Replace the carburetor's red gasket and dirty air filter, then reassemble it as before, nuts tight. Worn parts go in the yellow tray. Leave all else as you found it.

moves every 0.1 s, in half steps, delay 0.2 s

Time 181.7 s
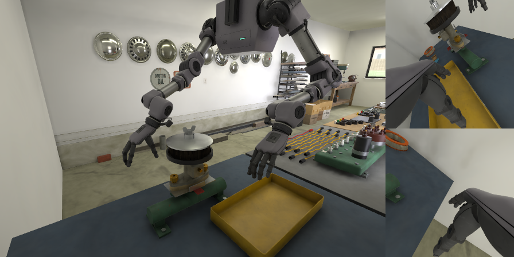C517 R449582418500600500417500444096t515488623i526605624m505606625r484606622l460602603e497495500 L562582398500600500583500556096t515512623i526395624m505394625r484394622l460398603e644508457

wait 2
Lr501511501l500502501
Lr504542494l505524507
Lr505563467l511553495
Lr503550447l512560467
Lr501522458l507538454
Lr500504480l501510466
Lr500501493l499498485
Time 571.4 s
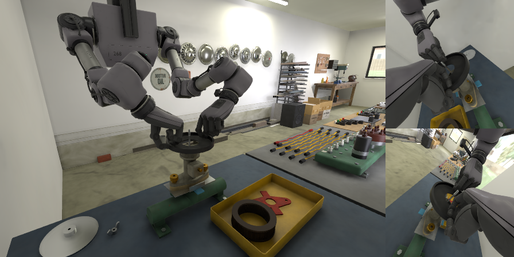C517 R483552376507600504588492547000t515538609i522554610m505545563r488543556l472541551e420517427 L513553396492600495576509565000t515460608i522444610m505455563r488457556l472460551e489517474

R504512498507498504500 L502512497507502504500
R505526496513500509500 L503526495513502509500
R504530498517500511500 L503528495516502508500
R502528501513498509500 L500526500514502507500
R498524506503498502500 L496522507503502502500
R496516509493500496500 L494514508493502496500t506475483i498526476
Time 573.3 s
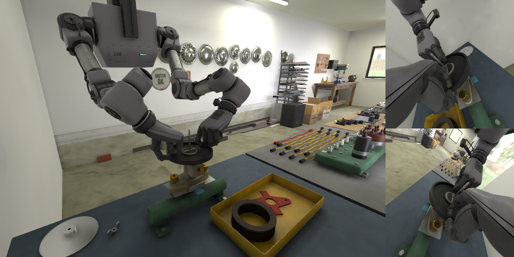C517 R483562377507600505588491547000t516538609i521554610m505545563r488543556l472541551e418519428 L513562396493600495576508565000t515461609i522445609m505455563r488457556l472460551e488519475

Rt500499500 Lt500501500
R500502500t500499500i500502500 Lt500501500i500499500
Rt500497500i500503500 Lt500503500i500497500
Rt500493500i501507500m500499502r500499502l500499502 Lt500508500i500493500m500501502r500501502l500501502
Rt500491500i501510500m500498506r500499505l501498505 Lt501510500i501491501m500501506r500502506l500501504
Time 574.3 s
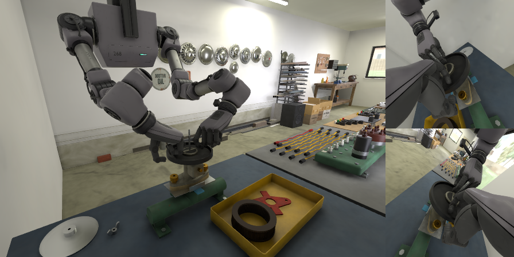C517 R483562377507600505588491547016t516525609i523568610m505543570r488541562l473538557e418518428 L513562397493600495576509564017t515476609i523430610m505457570r489460563l473462557e489519475

Rt500492506i501508507l500500501 Lt500508507
Ri501509507 Li501492507
Rt500498502i501508505 Li501492504
Ri501508504 Li501491504
Ri501508503 Li501490503
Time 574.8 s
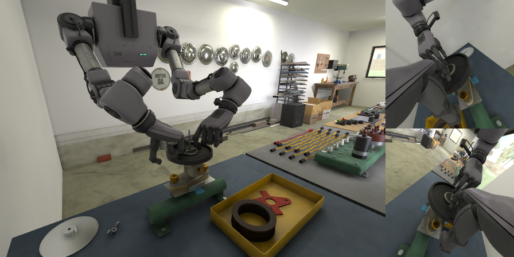C517 R483561376508600505588491547036t515510615i524579615m505543574r489540566l473538559e418518428 L513561396492600494576510564037t515491616i524421617m505456574r489460566l473462559e489519475

Ri501508503
Li501491502
Ri501508502 L495514504i501491501
R498512506 L495512504i501491501
R498498506 L495500504
R498482506 L495484504
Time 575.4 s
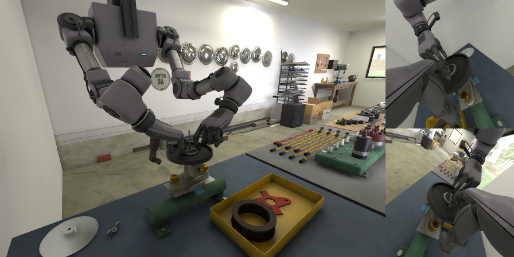C517 R483560376509599505588490547039t515510616i524583619m505543574r489540566l473538559e418518427 L513560396492599494576510564040t515491617i524416619m505456574r489460566l473462559e489519475

R494466506499504502500i501505500 L496466507502496497500
R488458504499510502500i500501499 L502454511501490498500i500498499
R476464503499520502500i500496498 L507460522501480498500i500505498
R468476505501530503500i500495498 L509474533503470499500i499506498
R455482506501536503500i500496499 L509480540503464499500i500505499
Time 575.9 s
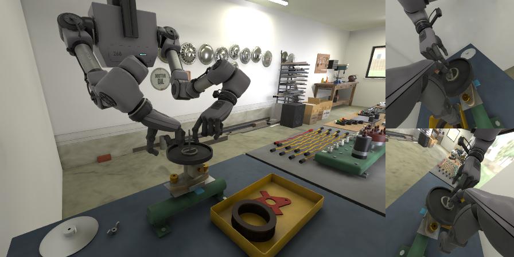C517 R481553377508600504590491542042t515510616i524589619m505543574r489540566l473538559e418519429 L513553398493600494573509568043t515491617i525410619m505456574r489460566l473462559e488520476

R448482506501536503500 L513478545503464499500
R442482507501536503500 L516478552503464499500
R438482506501536503500 L517478557503464499500
R433482510501536503500 L516478562503464499500
R431482509501536503500 L518478563504464501500
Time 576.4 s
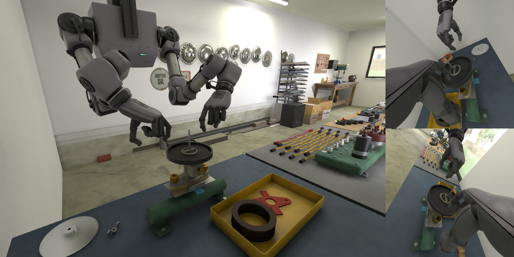C517 R468548378507600502599493511039t515510616i524584618m505543574r489540566l473538559e410528438 L517547410496600495547507588040t515491617i524416618m505456574r489460566l473462559e483528486

R432482507502536504500 L517478564504464501500
R432482507502536504500 L518480566503464499500
R428480507501538503500 L517480567503464499500
R430482508501536503500 L516482566503464499500
R435484507501536503500 L514484562503464499500
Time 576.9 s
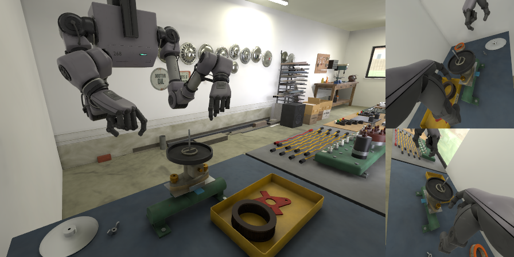C517 R450542380505600501597495477039t515510616i524584618m505543574r489540566l473538559e399535446 L522541427498600496515505599040t515491617i524416618m505456574r489460566l473462559e480535499

R438484506499536504500 L516486559503464499500
R441484509499536504500 L514486558503464499500
R442484507501536503500 L512486557503464499500
R446486505502536504500 L510490553504462501500
R452488504502536504500 L509492547504464501500
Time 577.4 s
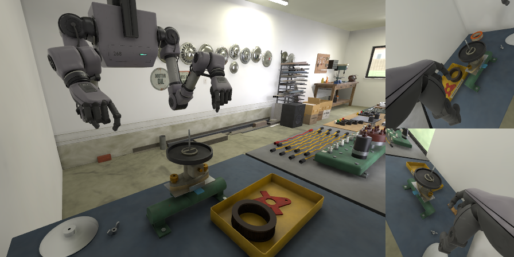C517 R433538383503600500584497445039t515510616i524584618m505543574r489540566l473538559e388539452 L525536444499600497481503598040t515491617i524416618m505456574r489460566l473462559e479539512

R458488505501536503500 L510492543503464499500
R461490505499536504500 L508492542503464499500
R463490504499530504500 L506496538503470499500
R469490503501520503500 L505496532503480499500
R479494503502510501500 L503498521503490499500
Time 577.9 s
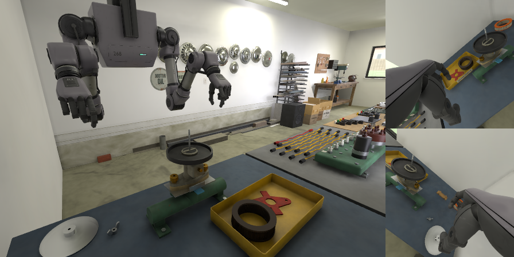C517 R420534384501600500561499421039t515510616i524584618m505543574r489540566l473538559e384541457 L528534456499600499450501586040t515491617i524416618m505456574r489460566l473462559e475540517

hold
R498500499
hold
L500500500
Rt500498502i500502502m500500503
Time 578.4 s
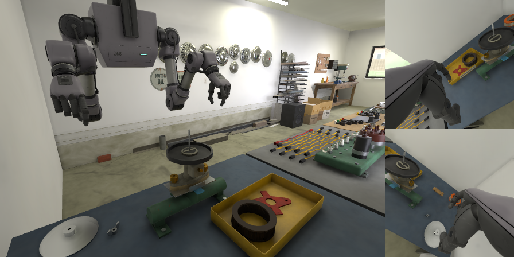C517 R417533384500600501556500417039t515510616i524584618m505543574r489540566l473538559e382541457 L528534460500600500444500583040t515491617i524416618m505456574r489460566l473462559e474541519

Rt500493506i501508506m500503518
Rt500486508i501516507m500521540
Rt500483505i501517504m500545546
Rt500486501i501508501m500554531
Ri500505499m500543510
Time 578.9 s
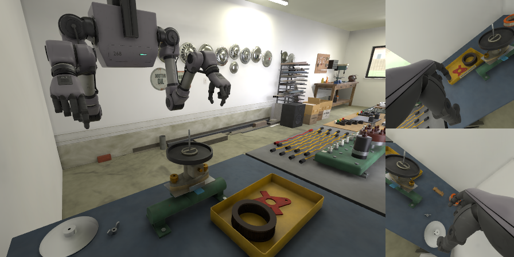C517 R417533384500600501556500417062t515499623i525598625m505553606r489540566l473538559e382541457 L528534460500600500444500583040t515491617i524416618m505456574r489460566l473462559e474541519

Rm500523500
Rm500509499
hold
B506500507
B520499520
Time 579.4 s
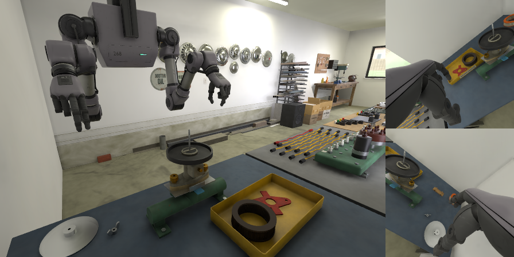C517 R417533384500600501556500417096t515488623i526606624m505606625r489540566l473538559e382541457 L528534460500600500444500583040t515491617i524416618m505456574r489460566l473462559e474541519

B535499536
B548499549
B555500556
B558500558
B554500554
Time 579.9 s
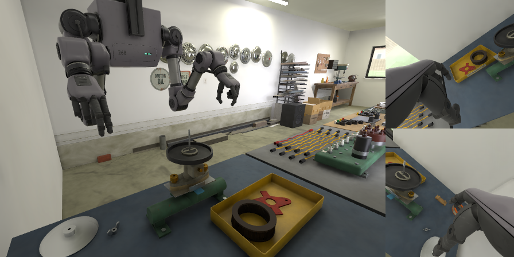C517 R439533372500600500565500424096t515488623i526606624m505606625r489540566l473538559e394541443 L542534460500600500435500576040t515491617i524416618m505456574r489460566l473462559e480541514

B544500544
B531500532
B514500516
hold
hold
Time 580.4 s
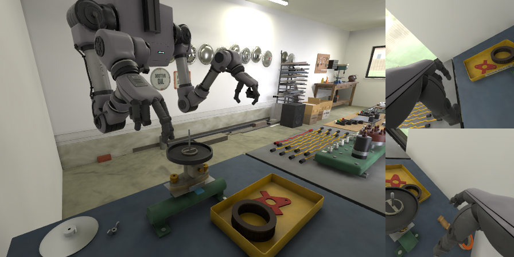C517 R476533359500600500577500436096t515488623i526606624m505606625r489540566l473538559e421541420 L562533462500600500423500564040t515491617i524416618m505456574r489460566l473462559e493541505

hold
hold
hold
R495510488500502500500t500501500i500495501m500499500
R491522474499508498500t500504501i499492501m500495500
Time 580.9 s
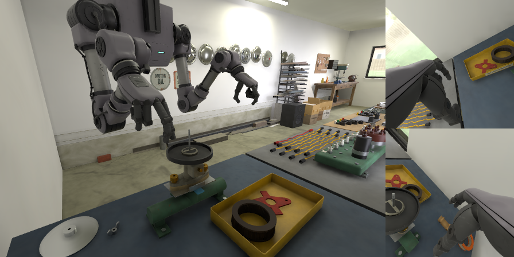C517 R475533359500600501577500436096t515488623i526606624m505606625r489540566l473538559e422541419 L562534463500600500423500564040t515491617i524416618m505456574r489460566l473462559e493541505

R484534459496520498500t500507501i499489501m500492500
R482542450493530498500t500509501i499490500m500490500
R478552440492534496500t500510500i499490500m500490500
R475558432492534496500t500511500i499490500m500489500
R471562425490534498500t500511500i499489500m500489500
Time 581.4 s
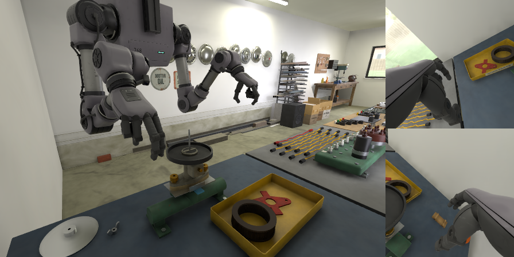C517 R472541350501600498565498424083t515497624i525592625m505597625r489540566l473538559e412541416 L562534463500600500423500564040t515491617i524416618m505456574r489460566l473462559e493541505

R473564421490534498500t500511500i499489500m500489500
R472568419492532496500t500511500i499490500m500489500
R472566419492530496500t500511500i500495500m500489500
R472568417493530498500t500504500i500496500m500495500
R472566417493530498500t500503500m500496500
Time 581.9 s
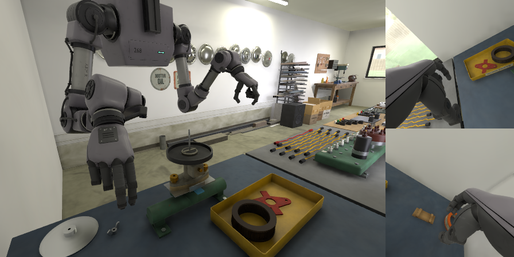C517 R465558329502600491540491409049t515514624i523576625m505579625r489540566l473538559e399539410 L562534463500600500423500564040t515491617i524416618m505456574r489460566l473462559e493541505

R473566418490530498500t500499500i500499500m500499500
R473566421490530498500t500508499i500496499m500495499r500500499l500500499
R476564424492530496500t500501500i500501500m500499500r500500501l500500501
R477562426492530496500t500503500i500499500m500499500r500500501l500500501
R480558436492530499500t500499500i500502500m500501500
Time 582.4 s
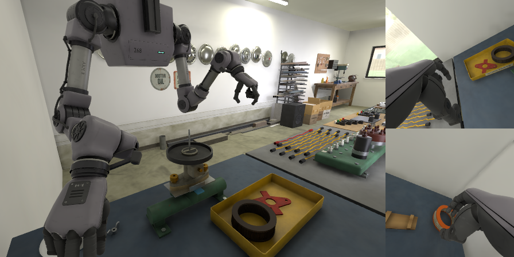C517 R457576307500599485514485402037t515521624i523572625m505572625r489540565l473538559e399537401 L562534463500600500423500564040t515491617i524416618m505456574r489460566l473462559e493541505

R485552450492530499500m500501500
R492546468494520499500i500501500l500500499
R496540483497510500500
R498532494
R500524500
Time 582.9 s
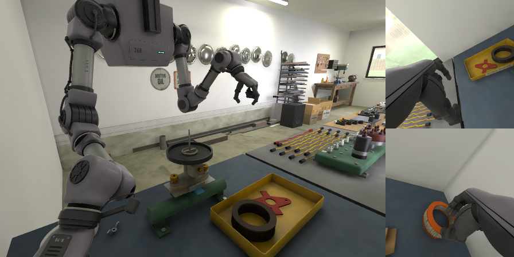C517 R453590294498598480491480402038t515520624i523573625m505573625r489540567l473538560e409535394 L562534463500600500423500564040t515491617i524416618m505456574r489460566l473462559e493541505

R501514502
hold
hold
hold
hold
hold
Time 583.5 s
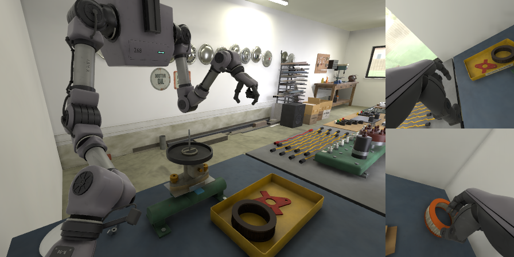C517 R453595293498598479490479403038t515520624i523573625m505573625r489540567l473538559e412535394 L562534463500600500423500564040t515491617i524416618m505456574r489460566l473462559e493541505

hold
R497500500
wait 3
R497514497
R493530495
R492540496
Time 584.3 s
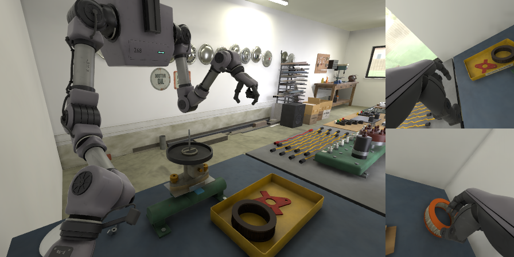C517 R452595293498598479490479403038t515520624i523573625m505573625r489540567l473538559e411535394 L562534463500600500423500564040t515491617i524416618m505456574r489460566l473462559e493541505

R492546496
R495542497
R497534497
R500518500
hold
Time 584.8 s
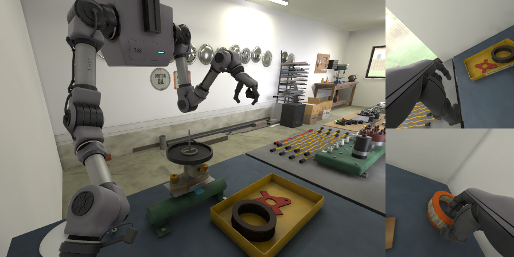C517 R451605292498598479490479403038t515520624i523573625m505573625r489540567l473538559e415534392 L562534463500600500423500564040t515491617i524416618m505456574r489460566l473462559e493541505

R500500500
hold
Rt500501500i500499500m500499500
Rt500504500i500496500m500496500
hold
Rt500504500i500496500m500496500
Rt500503500i500496500m500496500
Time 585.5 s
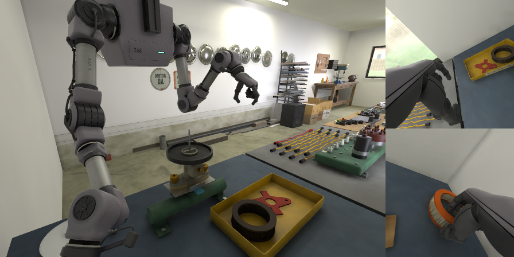C517 R451607292498598479490479403036t515521624i523572625m505572625r489540567l473538559e416534391 L562534463500600500423500564040t515491617i524416618m505456574r489460566l473462559e493541505

Rt500503500i500496500m500496500
Rt500503500i500496500m500496500
Rt500503500i500496500m500496500
Rt500503500i500496500m500496500
Rt500503500i500496500m500496500
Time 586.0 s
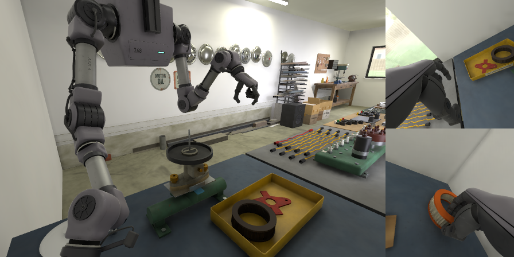C517 R451607292498598479490479403024t515527624i522566625m505565625r489540567l473538559e416534391 L562534463500600500423500564040t515491617i524416618m505456574r489460566l473462559e493541505

Rt500504500i500496500m500495500
Ri500496500m500501500
Rt499500500i500499500m500499500
Rt500508498i500497499m500496498r500500499
Rt501516495i499493497m500491496r500500497l500500498
Rt502522492i499490496m500490495
Rt502520493m500490496r500500497l500500497
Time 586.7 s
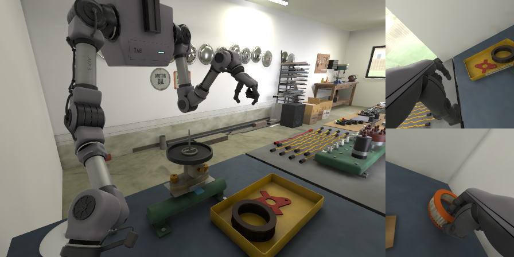C517 R451607292498598479490479403016t515530624i522560625m505561625r489540566l473538559e416534391 L562534463500600500423500564040t515491617i524416618m505456574r489460566l473462559e493541505

Ri499490497r500500497
Rm500489496r500500497l500500498
Rr500500497l500500498
hold
R500498500t503520493i499490496r500501497l500501498
R500486500
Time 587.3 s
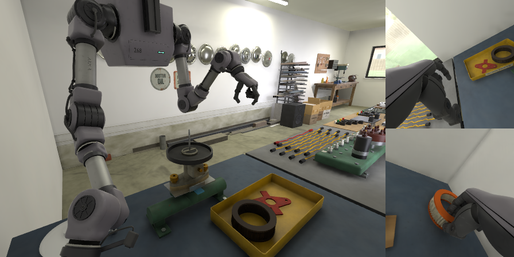C517 R451607292498598479490479403014t515532624i522560625m505560625r489540560l473538555e416534391 L562534463500600500423500564040t515491617i524416618m505456574r489460566l473462559e493541505

R500470500r500501498l500501498
R507456505499494498500
R516448513500486500500r500501499l500501498
R531438524500480500500
R545430532500474500500
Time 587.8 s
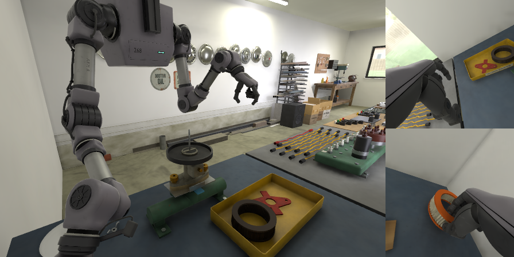C517 R452600293499598479493479402014t515531624i522560625m505560625r488541557l473539552e413535393 L562534463500600500423500564040t515491617i524416618m505456574r489460566l473462559e493541505

R552426540500472500500r500501499l500501500
R554426543500474500500
R556424545500472500500
R556426545500472500500
R549434543500470500500
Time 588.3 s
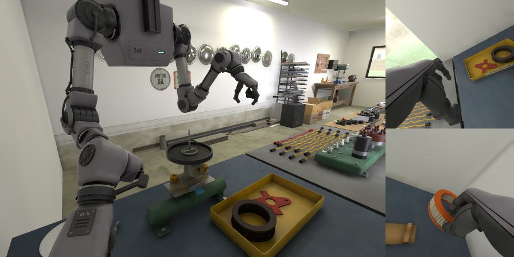C517 R464581303503598479516479404014t515531624i522560625m505560625r488543556l472540551e407537399 L562534463500600500423500564040t515491617i524416618m505456574r489460566l473462559e493541505

R545438541500468500500
R534454531500476500500
R525468521500484500500
R513484510
hold
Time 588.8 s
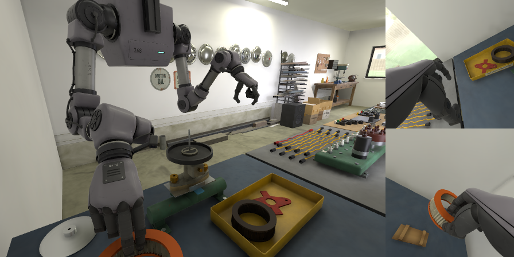C517 R476566313508598480539479410014t515531624i522560625m505560625r488543556l472540551e408538403 L562534463500600500423500564040t515491617i524416618m505456574r489460566l473462559e493541505

R500500500502500499500
hold
R499498498
B499501500
B494504500
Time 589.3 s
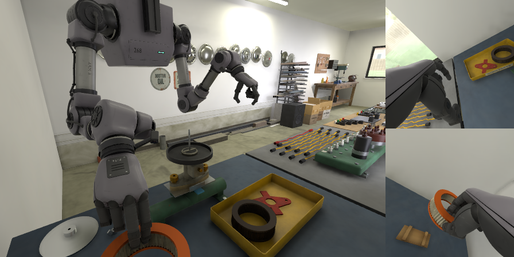C517 R477565314509598481541479411014t515531624i522560625m505560625r488543556l472540551e408538403 L562534463500600500423500564040t515491617i524416618m505456574r489460566l473462559e493541505

B485511499
B475519499
B465526498
B457531498
B452535498
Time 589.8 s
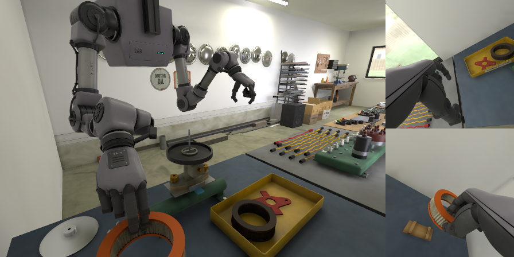C517 R474564323509598481541479411014t515531624i522560625m505560625r488543556l472540551e406538410 L559534472500600500424500564040t515491617i524416618m505456574r489460566l473462559e491541512

B449538498
B450538498
B450537497
B456533498
B462528498
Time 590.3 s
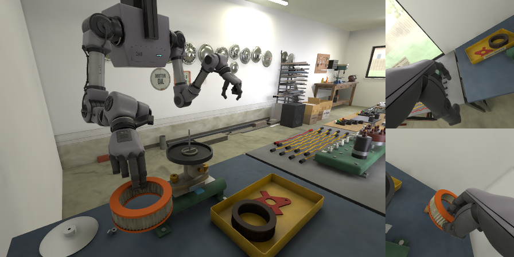C517 R465565354508598481540480411014t515531624i522560625m505560625r488543556l472540551e398538441 L552534502500600500424500565040t515491617i524416618m505456574r489460566l473462559e484541542

B471522499
B480514499
B490507499
hold
hold
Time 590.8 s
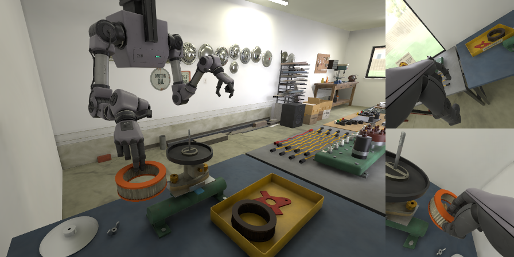C517 R459565375508598481539480410014t515531624i522560625m505560625r488543556l472540551e392538465 L547534522500600500424500566040t515491617i524416618m505456574r489460566l473462559e479541565

hold
hold
hold
hold
R498484501
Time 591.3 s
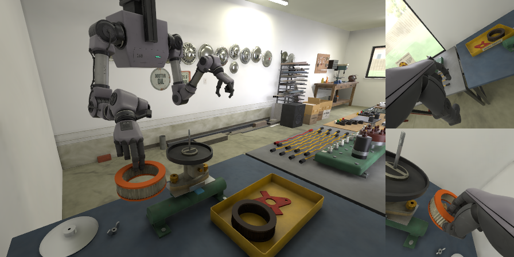C517 R459565374508598481539479410014t515531624i522560625m505560625r488543556l472540551e393538464 L547534521500600500424500566040t515491617i524416618m505456574r489460566l473462559e479541564

R496464501500496500500
R494438502500488500500
R497418508498482501500
R506406516498478501500
R518400524500474500500
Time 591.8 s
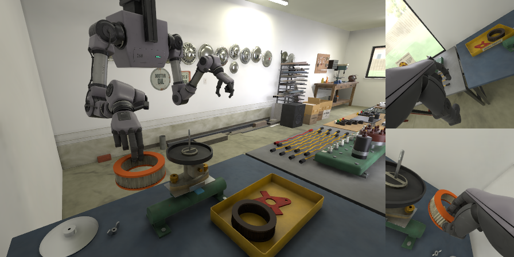C517 R459555374509598481544479413014t515531624i522560625m505560625r488543556l472540551e390537462 L547534521500600500424500566040t515491617i524416618m505456574r489460566l473462559e479541564

R535408531500472500500
R551420541500472500500
R567440550500472500500
R576460554499474498500
R576480551499474498500
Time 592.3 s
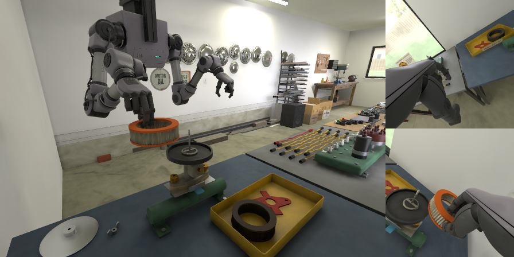C517 R467532383513598483564479426014t516531624i522560625m505560625r488543556l472540551e394535455 L547534521500600500424500566040t515491617i524416618m505456574r489460566l473462559e479541564

R570498545498474501500
R556514534498478501500
R539528524500486500500
R516546513502492499500
R504560505
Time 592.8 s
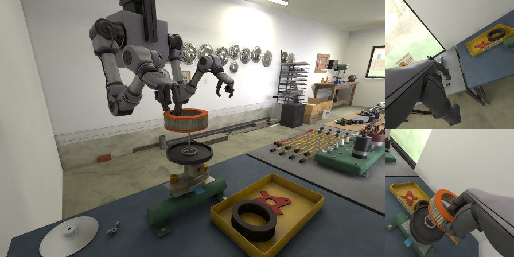C517 R485530394516598485578478442014t516531624i522560625m505560625r488543556l472540551e416536464 L547534521500600500424500566040t515491617i524416618m505456574r489460566l473462559e479541564

R497562500
R499554498
R500538500
R500524500
R500512500
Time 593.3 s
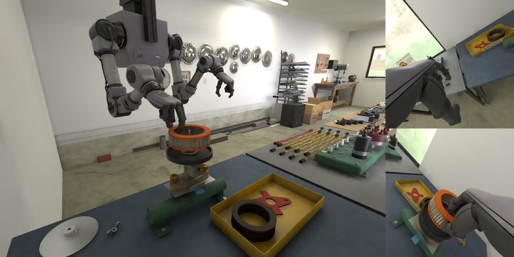C517 R486545395516598486580479444014t516531624i522560625m505560625r488543556l472540551e412538470 L547534521500600500424500566040t515491617i524416618m505456574r489460566l473462559e479541564

Rt501520493m500490495
hold
hold
hold
hold
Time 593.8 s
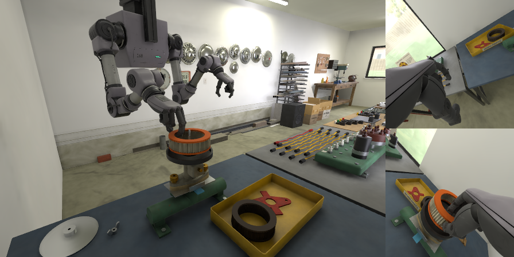C517 R486547396517598486580478444014t515531624i522560625m505560625r488543556l472540551e411539471 L547534521500600500424500566040t515491617i524416618m505456574r489460566l473462559e479541564

hold
R503498497
hold
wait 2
R498508501
R498518501
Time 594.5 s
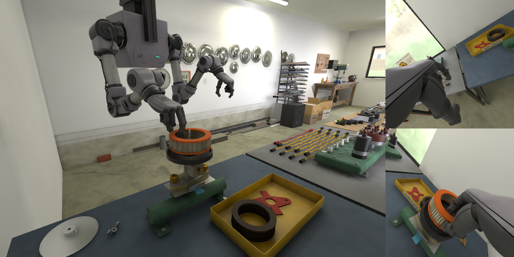C517 R486547395517598486580478444014t515532624i522560625m505560625r488543556l472540551e412539471 L547534521500600500424500566040t515491617i524416618m505456574r489460566l473462559e479541564

R498522501
R498522501
R497520500
R498516501
R500510500
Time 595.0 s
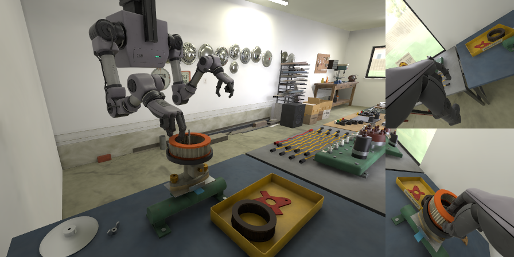C517 R486552395517598486580478444014t515532624i522560625m505560625r488543556l472540551e410539472 L547534521500600500424500566040t515491617i524416618m505456574r489460566l473462559e479541564

hold
hold
hold
Rt501510498i500495499m500495498
Rt501500500i500499500m500499500
Rt500499500i500501500m500501500
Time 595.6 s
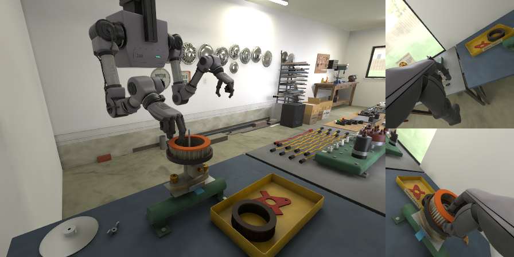C517 R486553395517598486580478444014t515531624i522560625m505560625r488543556l472540551e410539473 L547534521500600500424500566040t515491617i524416618m505456574r489460566l473462559e479541564

hold
R500502500t500500499i500501500m500501500
Rt500499500i500501500m500501500
Rt500495500i501505500m500505500
Rt500491501i501509500m500509500r500498505l500498504
Rt500489500i501512500m500511500r500497506l501498505
